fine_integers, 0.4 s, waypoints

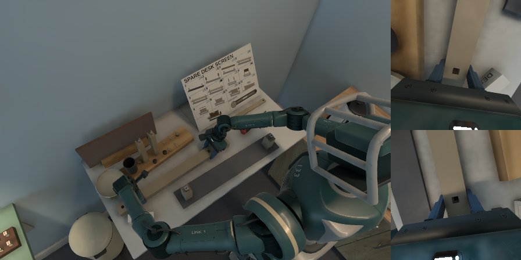R 487 91 24, -1 35 -94, 100 2 0, 48. L 479 467 23, 1 -17 -98, -100 -3 0, 48. Base. Camera 38 472 1220, 42 -29 -86, -56 -83 0
48730,9087,2422,-20105,-20435,-3548,4793,47879,46722,2337,21596,-21032,1892,4792,0,0,0

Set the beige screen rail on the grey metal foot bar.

47781,6203,6971,-20010,-20530,-3573,3791,47102,43898,6861,21613,-21043,1913,3793,43,7,0
